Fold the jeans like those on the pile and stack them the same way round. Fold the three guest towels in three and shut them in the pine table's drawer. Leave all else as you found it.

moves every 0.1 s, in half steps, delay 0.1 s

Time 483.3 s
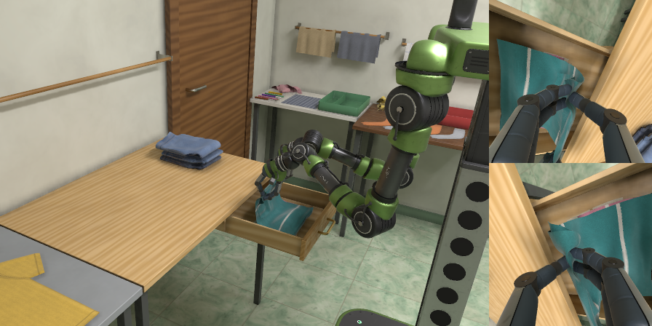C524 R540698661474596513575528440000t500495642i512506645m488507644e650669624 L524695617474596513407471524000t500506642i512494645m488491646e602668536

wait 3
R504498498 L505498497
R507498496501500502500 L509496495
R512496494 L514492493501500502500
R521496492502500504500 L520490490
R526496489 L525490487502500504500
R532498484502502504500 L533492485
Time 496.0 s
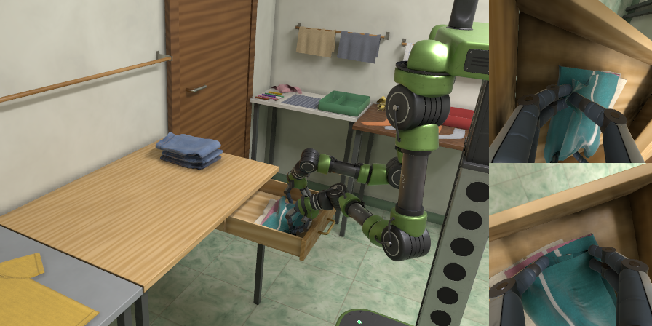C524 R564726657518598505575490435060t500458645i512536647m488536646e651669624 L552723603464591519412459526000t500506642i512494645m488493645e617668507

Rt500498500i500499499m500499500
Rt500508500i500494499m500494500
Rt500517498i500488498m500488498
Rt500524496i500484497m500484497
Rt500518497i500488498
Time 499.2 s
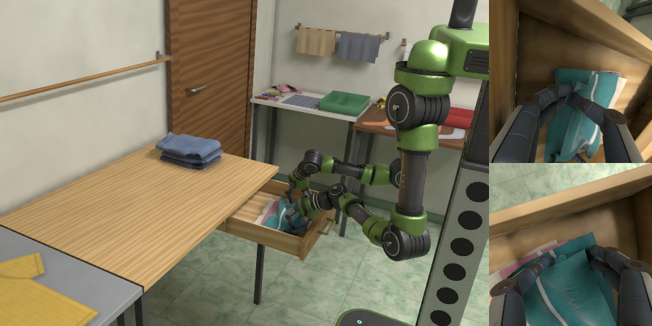C524 R565726657515599506577492437060t500461646i512537646m488537647e654669623 L552723603464591519412459526000t500506642i512494645m488493645e617668507

R505486502
R507474501495504498500
R506466499494504501500t500501500
R506458495493500508500
R506456490494498514500t500502500i500498500m500498500
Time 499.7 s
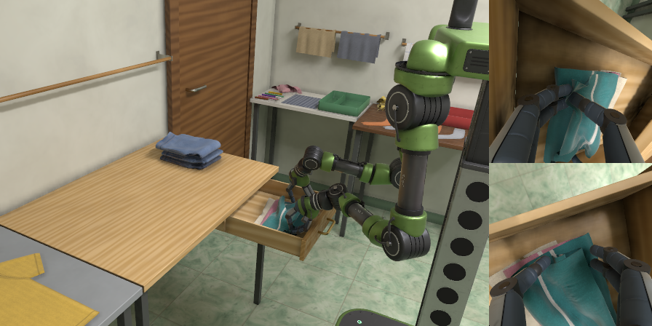C524 R566722657515599503576490436059t500461646i512537646m488537647e654669623 L552723603464591519412459526000t500506642i512494645m488493645e617668507

R506458486496494518500t500508498i500494499m500493499
R505462479498494521500t500501500i500499500m500499500
R502466472498492523500t500510498i500493499m500493499
R502472465501492524500t500501501i500498501m500498501
R500480460505494522500t500507499i500495499m500495499
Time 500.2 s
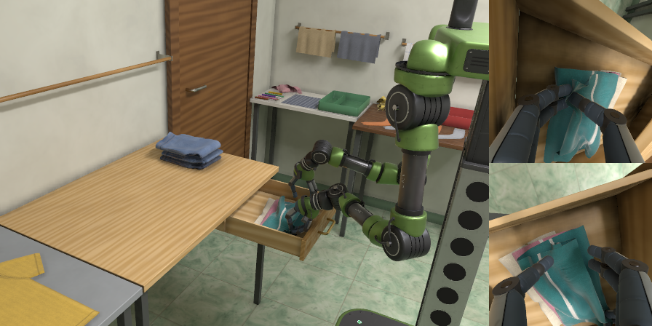C524 R566715653502600501579499439047t500468645i512532646m488532646e661670621 L552723603464591519412459526000t500506642i512494645m488493645e617668507

R501486457507494519500t500500501i500499501m500499501
R500490455508496516500t500505499i500496499m500496499
R500494460507496514500t500500501i500499501m500498501
R500496469505496511500t500506499i500496499m500495499
R500498478504498507500t500499501i500499501m500500501
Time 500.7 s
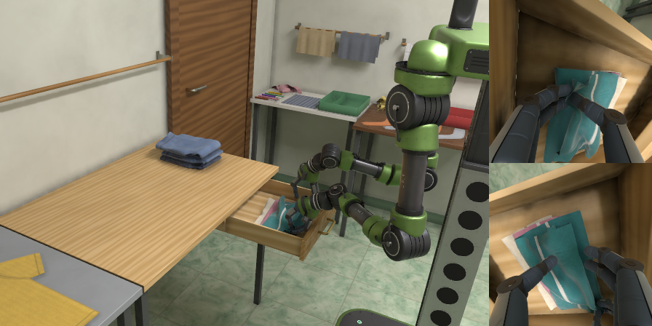C524 R566712645490599505581512442040t500472645i512529646m488528646e670669620 L552723603464591519412459526000t500506642i512494645m488493645e617668507

hold
hold
hold
hold
R502500499t500504500i500496500m500495500
R504504498502500504500t500504499i500497499m500496499
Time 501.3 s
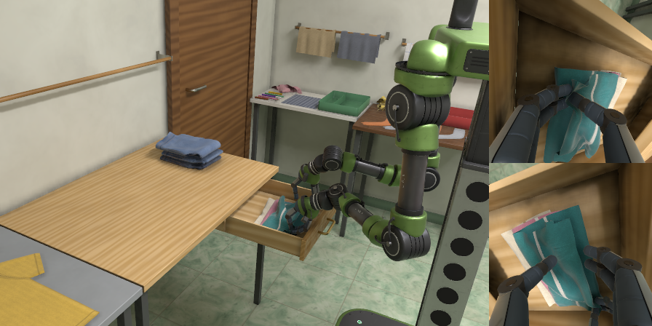C524 R565712643487599507581514443040t500471646i512528647m488528647e672669620 L552723603464591519412459526000t500506642i512494645m488493645e617668507

R504508500504500507500t500512496i500490497m500490497
R504512500505500509500t500503499i500497499m500497499
R504514500505500511500t500498501i500501501m500500501
R504516498504500512500t500501500i500499500m500498500
R504516498505500511500t500498501i500501501m500501501
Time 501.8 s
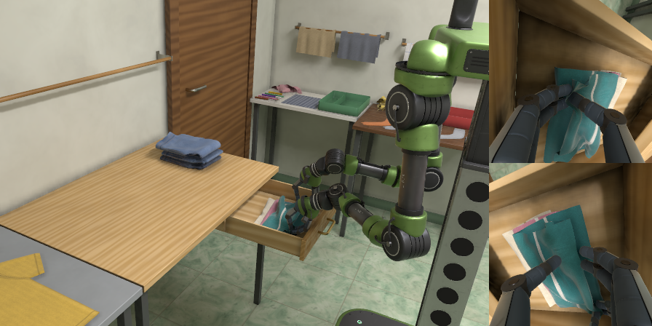C524 R566714643483598509580519443029t500477645i512523646m488523646e675669620 L552723603464591519412459526000t500506642i512494645m488493645e617668507

R504516498505500511500
R503514501505500511500
R503514501505500511500
R504514500505500511500
R504516500505500511500
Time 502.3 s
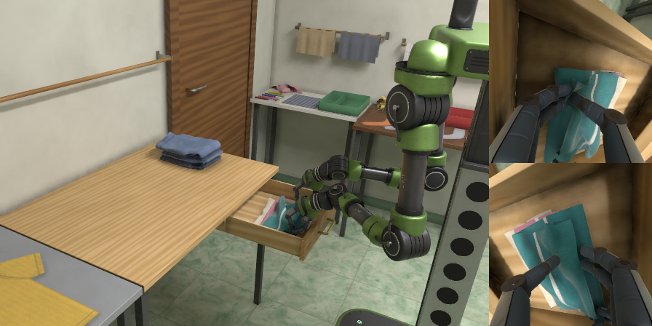C524 R566717643476596512578527444030t500476645i512523647m488523647e679668620 L552723603464591519412459526000t500506642i512494645m488493645e617668507

R504514498505500511500
R502514499505500511500
R504514498505500511500
R504516500505500511500
R504516500505500511500
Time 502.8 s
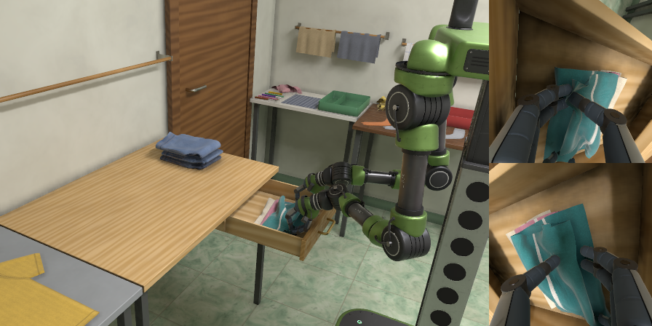C524 R566721643469594516576534445030t500476645i512523647m488523647e682667620 L552723603464591519412459526000t500506642i512494645m488493645e617668507

R503516501505500511500
R502514499504500512500
R504512498
hold
R502502499501500502500
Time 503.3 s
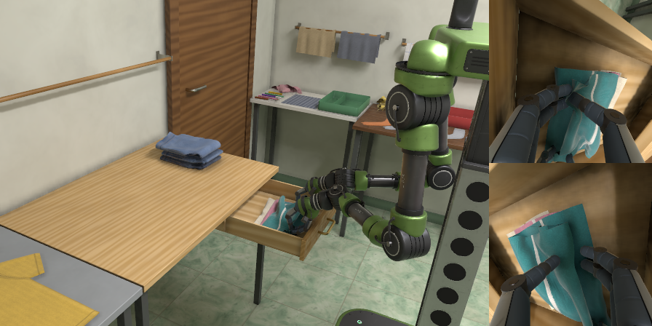C524 R566724644463591518573541446030t500476645i512523647m488523647e685667620 L552723603464591519412459526000t500506642i512494645m488493645e617668507

hold
hold
hold
R498502501503500505500t500503500i500497500m500498500
R496502502506500508500t500505499i500495499m500495499
R496504502508500512500t500502500i500497500m500496500
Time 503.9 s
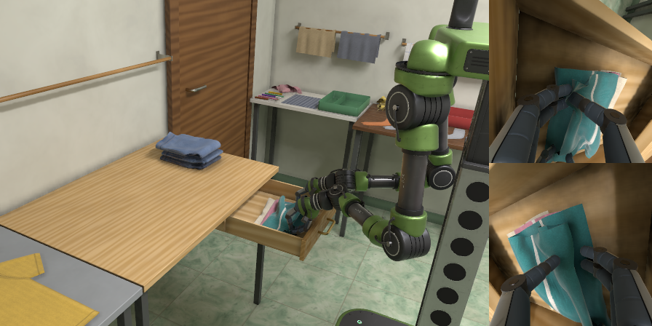C524 R566724644462590519573542446029t500476645i512522647m488522647e685667621 L552723603464591519412459526000t500506642i512494645m488493645e617668507

R496504502506500512500t500504501i500495500m500495500
R497504504506500512500t500503501m500496500
R499504503506500512500t500504500i500495500m500495500
R498502501506500512500t500505500i500495500m500495500
R498502501506500512500t500505500i500495500m500495500
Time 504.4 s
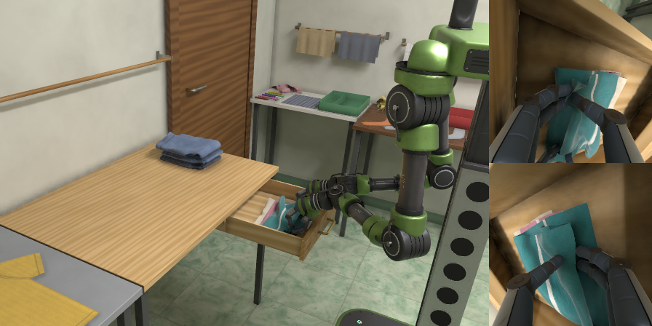C524 R565725645455586523569550448017t500482646i512516647m488516647e687666621 L552723603464591519412459526000t500506642i512494645m488493645e617668507

R498500501505500511500t500505500i500495500m500495500
R500502500505500509500t500504498i500497499m500496499
R500500500t500515493i500489495m500488495
Rt500523488i500482492m500482492
Rt500519490
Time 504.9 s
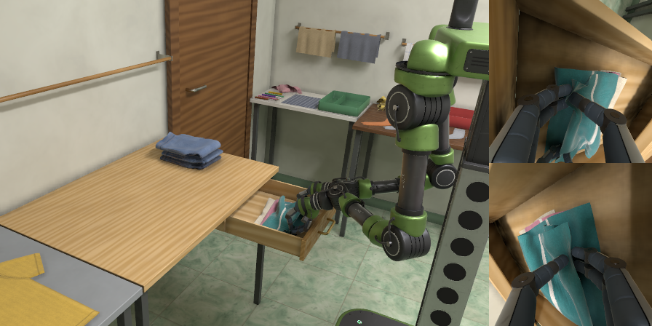C524 R565725645449582526566556450000t500491643i512509645m488508645e688666621 L552722603463591519412459526000t500506642i512494645m488493645e617668507

Rt500517490i500486493m500485492
Rt500519489i500484492m500483491
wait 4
R500500500 L498498501
R496500500
R494498501 L494500501
R490498503 L492500502
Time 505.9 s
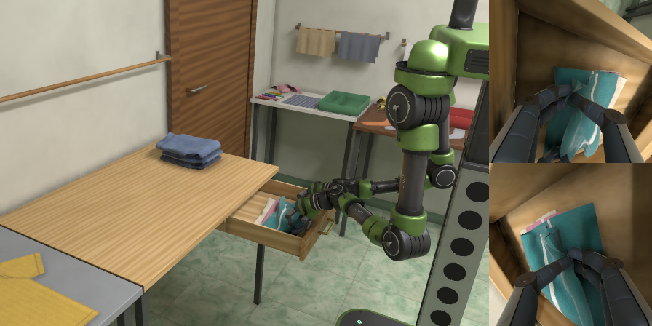C524 R565725645449582526565557450000t500494642i512506644m488506645e688666621 L552722603463591519412459526000t500506642i512494645m488493645e617668508

R490498503 L490500503
R487500505 L488498504
R484500504 L487498505
R482500505 L482498505
R480498506 L480498506
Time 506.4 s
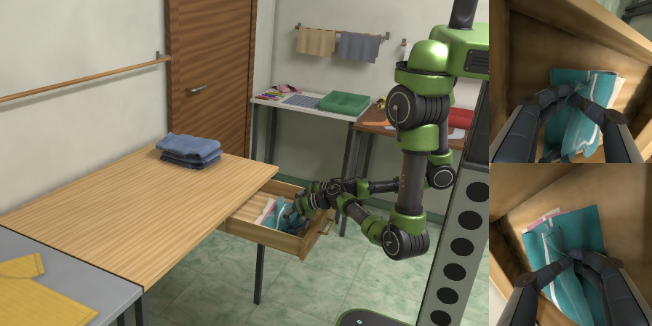C524 R562725646449582526565557450000t500494642i512506644m488506645e685667621 L550722604464591519412459526000t500506642i512494645m488493645e617669509

R479498506 L479500506
R475498508 L479500506
R472498507 L476500506
R469500509 L472498507
R469500509 L471498510
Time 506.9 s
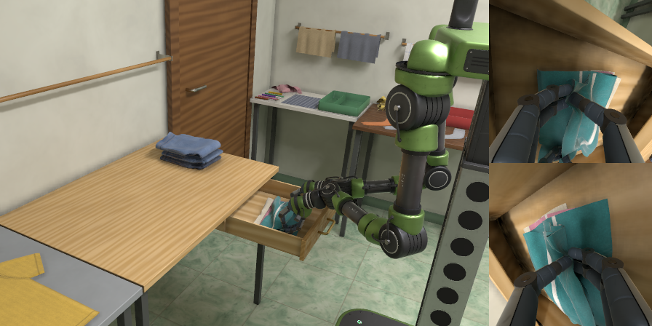C524 R557725647449582526565557450000t500494642i512506644m488506645e681668621 L545723605464591519412460526000t500506642i512494645m488493645e616669512

R465498511 L469498509
R465500511 L469500509
R461498511 L465498511
R459498512499500498500 L463498512
R457498513t500519489 L462498513
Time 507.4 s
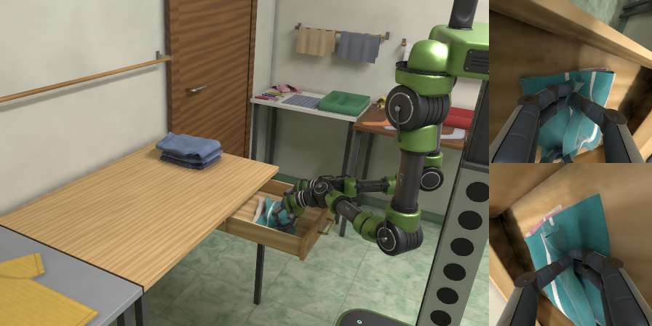C524 R550725649449582526565557450000t500494642i512506644m488506645e674669621 L539722607464591519412460526000t500506642i512494645m488493645e615669516

R455498514 L459498512
R454498512 L459498512
R453498513 L457498513
R454498515 L457498513
R454498515 L457498513
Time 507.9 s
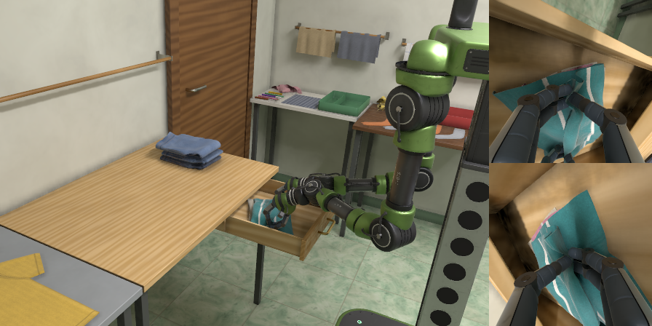C524 R541725652450582526566556450000t500494642i512506644m488506645e665670621 L531722610464591519412460526000t500506642i512494645m488493645e612670522

R454498515 L457498513
R453498513 L457498513
R453498513 L458498515
R454498515 L458498515
R454498515 L457498513
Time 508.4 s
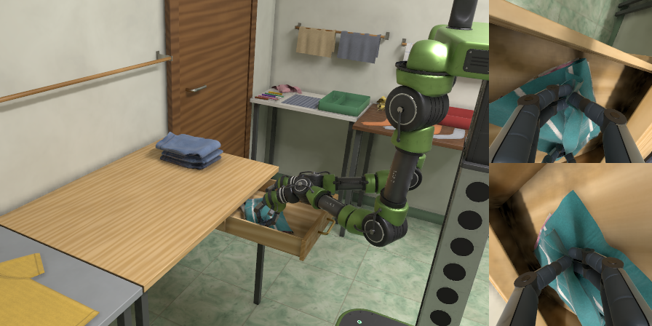C524 R532725655450582526566556450000t500494642i512506644m488506645e655670622 L522722613464591519412460526000t500506642i512494645m488493645e608670528

R454496515499500498500 L457498513
R455498514 L457496513
R454496515 L457498513
R447498516 L458498515
R434498520t500518489i500482492m500481491 L456502516
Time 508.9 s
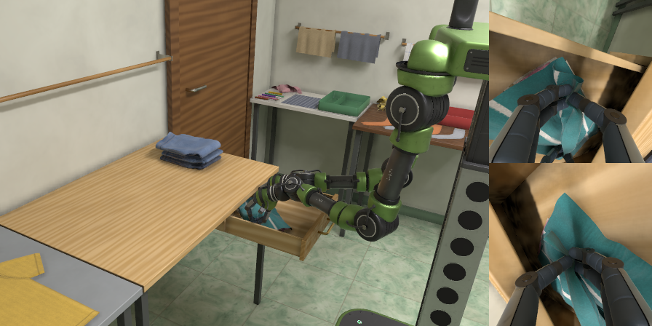C524 R525725657449582526565556450000t500496642i512506645m488507645e647669623 L514722616463591519412459526000t500506642i512494645m488493645e603669534

R424500523t500517488i500481491m500479490 L452502516
R413500527t500517488i500479490 L448504518
R493508504499500498500i500477489m500476489 L504508498 B500500500
Rt500516488
R496508502m500475488 L522510491
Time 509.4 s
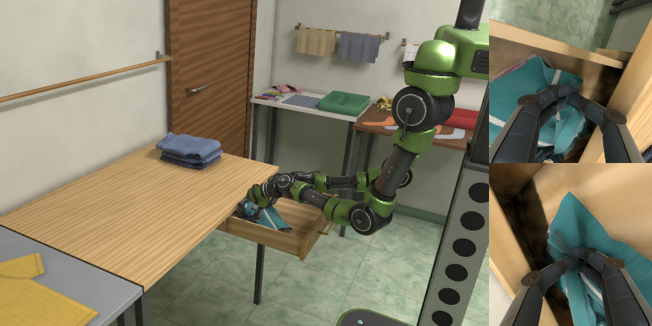C524 R524724658445579528563561451000t500501642i512509646m488510646e646668623 L508721618463591519413459526000t500506642i512494645m488493645e598667539

Ri500477489
hold
hold
hold
hold
